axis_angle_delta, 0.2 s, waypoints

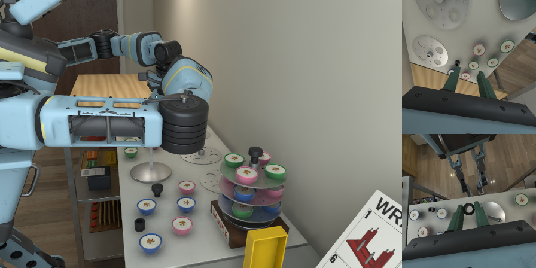R 371 -75 177, -57 7 -82, 11 99 0, 25. L 516 159 175, 0 27 -96, -100 0 0, 40. Camera 139 -879 507, 43 82 -37, 89 -45 5

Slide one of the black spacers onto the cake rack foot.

right position: 2.9 3.9 1.3; rotation: 0.00 0.00 -1.00 3.0; gripper: 0.0
left position: 4.3 2.3 -2.7; rotation: 0.17 -0.07 -0.98 25.4
